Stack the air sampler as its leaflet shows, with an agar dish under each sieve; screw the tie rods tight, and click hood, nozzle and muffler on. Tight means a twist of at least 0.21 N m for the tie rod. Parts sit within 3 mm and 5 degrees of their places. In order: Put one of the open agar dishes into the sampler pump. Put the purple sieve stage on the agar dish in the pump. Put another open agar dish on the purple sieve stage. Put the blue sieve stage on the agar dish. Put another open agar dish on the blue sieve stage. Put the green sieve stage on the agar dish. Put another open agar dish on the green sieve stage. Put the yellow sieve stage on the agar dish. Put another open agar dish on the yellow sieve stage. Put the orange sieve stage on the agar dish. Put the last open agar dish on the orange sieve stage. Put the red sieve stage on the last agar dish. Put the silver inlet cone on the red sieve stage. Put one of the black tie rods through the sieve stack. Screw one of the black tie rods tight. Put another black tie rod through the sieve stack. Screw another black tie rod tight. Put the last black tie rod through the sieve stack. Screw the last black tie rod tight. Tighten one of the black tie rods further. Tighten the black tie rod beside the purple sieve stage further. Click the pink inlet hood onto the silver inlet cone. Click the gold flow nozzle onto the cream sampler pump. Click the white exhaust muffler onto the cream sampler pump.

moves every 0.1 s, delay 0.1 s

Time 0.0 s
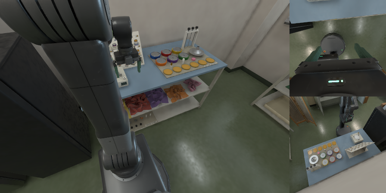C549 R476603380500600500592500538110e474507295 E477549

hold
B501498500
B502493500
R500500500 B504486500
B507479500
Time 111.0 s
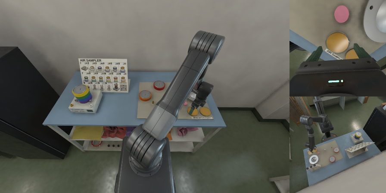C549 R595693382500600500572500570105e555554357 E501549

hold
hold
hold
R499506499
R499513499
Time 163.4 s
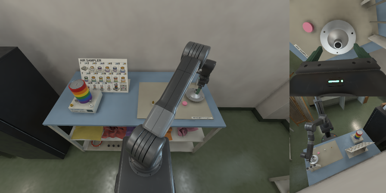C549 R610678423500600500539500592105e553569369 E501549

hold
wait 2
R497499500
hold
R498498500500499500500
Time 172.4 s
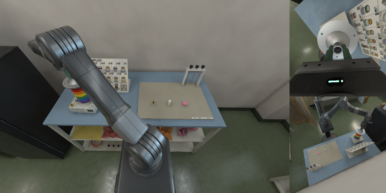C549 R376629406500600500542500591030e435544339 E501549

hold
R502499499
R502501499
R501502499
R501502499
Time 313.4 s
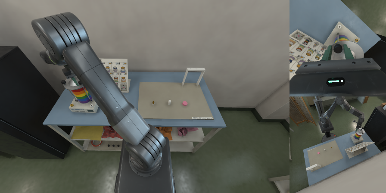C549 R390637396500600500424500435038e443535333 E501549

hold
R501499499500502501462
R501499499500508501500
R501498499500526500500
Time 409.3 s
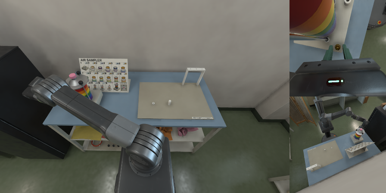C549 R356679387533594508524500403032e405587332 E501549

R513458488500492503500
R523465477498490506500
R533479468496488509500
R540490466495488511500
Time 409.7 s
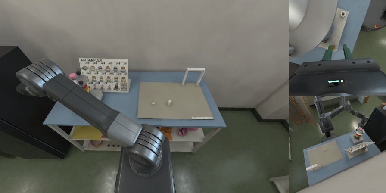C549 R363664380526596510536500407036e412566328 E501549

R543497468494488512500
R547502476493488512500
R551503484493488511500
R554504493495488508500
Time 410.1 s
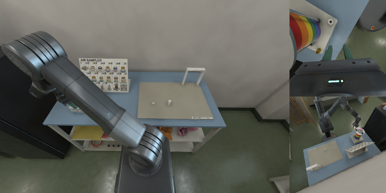C549 R382663368507600504553500415036e427543323 E501549

R554505499496487505500
R554506505498487502500
R555506509499488500500
R555506511500488499500
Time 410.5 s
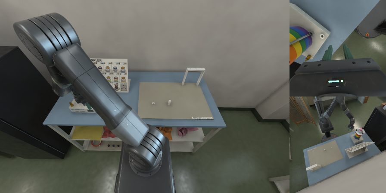C549 R405666369499600500568501426036e439533326 E501549

R555505511500488500500
R555505511500488500500
R555506511500488499500
R555506511500488499500
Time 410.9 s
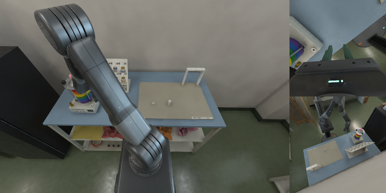C549 R428669374499600500580500440036e449530332 E501549

R555506510500487500500
R555506510500487500500
R554506511501488499500
R554506511501488499500
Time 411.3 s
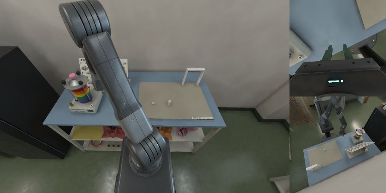C549 R451671379499600500590501456036e459529339 E501549

R555506511500488499500
R555506511500488499500
R555506511500487500500
R555506510500487500500
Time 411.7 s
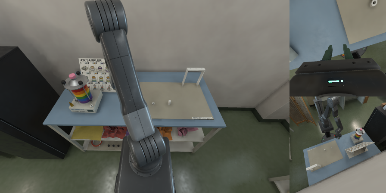C549 R474674383500600500596500473036e471530348 E501549

R554506511501488499500
R554505511502488499500
R554505512503487499500
R555506513506487499500
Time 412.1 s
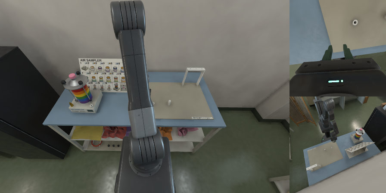C549 R498677388499600501600501491036e485532355 E501549

R554506514510488499500
R554505514513488500500
R553505514514488500500
R551505514514488501500
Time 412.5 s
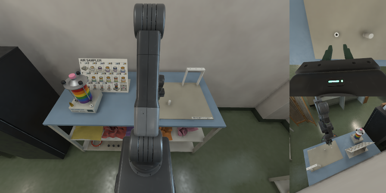C549 R521680394497599516600501510036e502534360 E501549

R549505514513488501500
R548506512510488501500
R545508510507488501500
R534510508504491501500
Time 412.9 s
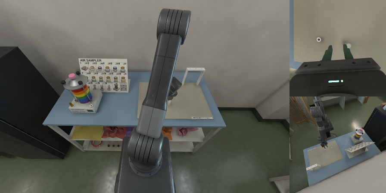C549 R542683400491595531596500527036e522538360 E501549

R521512504
R509508501500498500500
R502502500
hold
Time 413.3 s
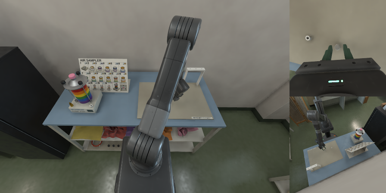C549 R550687402488594532594501533036e532543361 E501549

hold
hold
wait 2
R497500499
hold
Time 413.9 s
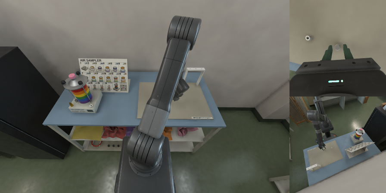C549 R550687402488594532594500533036e532543361 E501549

hold
hold
R500508499
R500516499
R499519499
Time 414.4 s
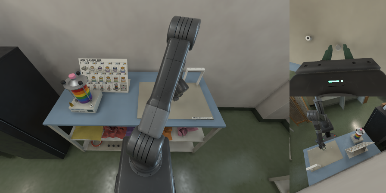C549 R549688402488594532594500533036e533544363 E501549

R499516499
R499509499
R499503499
hold
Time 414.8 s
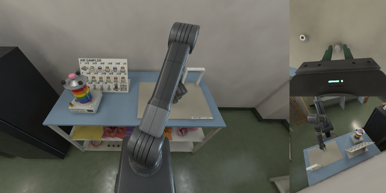C549 R549695402488594532594501533036e535550366 E501549

hold
R500499499500500500477
hold
hold
R499499500
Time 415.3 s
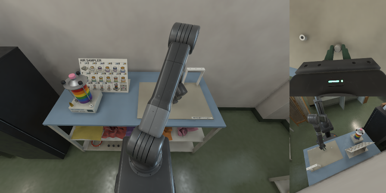C549 R549695402488594532594501533021e535550366 E501549

hold
hold
R498494499500500500491
R495484499
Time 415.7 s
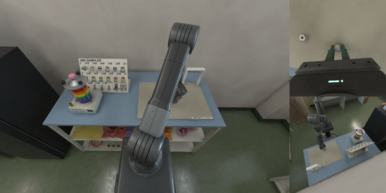C549 R549695402488594532594501533021e535550366 E501549

R483478497499501499500
R464481494495501498500
R452487492490502496500
R449492491485502495500
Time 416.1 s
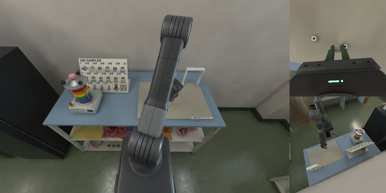C549 R539688400491596527595500532021e526543364 E501549

R450493490484502495500
R449494489485502495500
R447493490487502496500
R446493492492502498500
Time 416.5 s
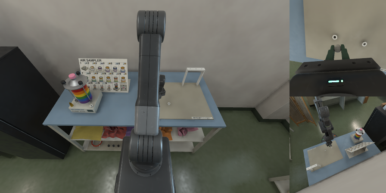C549 R517685396499600505596500529021e504540365 E501549

R445493493497502499500
R445493493499502500500
R445493493500502501500
R446493493500502501500
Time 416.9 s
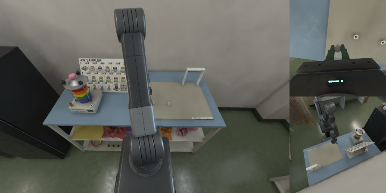C549 R494682394501600500596499527021e485537362 E501549

R446493493500502501500
R445493494500502501500
R445493494
R446493494500502501500
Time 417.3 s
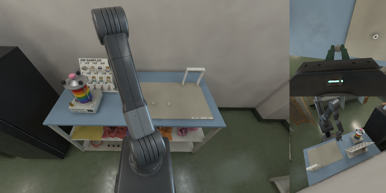C549 R470679391501600500597499524021e470535355 E501549

R446493494
R446493493500502501500
R445493494
R446493494501502501500
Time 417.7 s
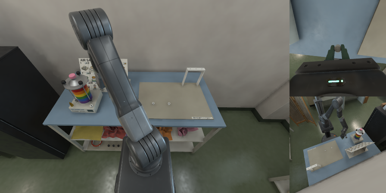C549 R447676389500600500598499521021e458535348 E501549

R446493494504502501500
R446493496509502502500
R445492498514502503500
R446492498518501504500
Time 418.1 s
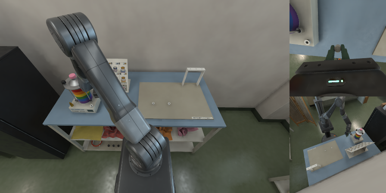C549 R423674387499600509598499518021e447536340 E501549

R446492498518501504500
R447495496514501504500
R455499497509501503500
R471506498505501502500
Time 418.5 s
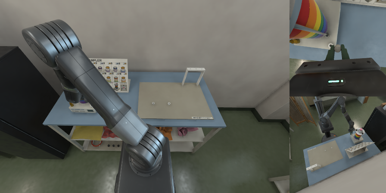C549 R400671386496595531599499516021e436538331 E501549

R486509499
R495506500
hold
hold
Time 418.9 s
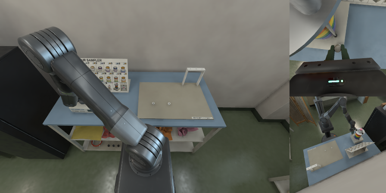C549 R394674386495594534599500515021e431542330 E501549

hold
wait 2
R503499499
hold
R502499500
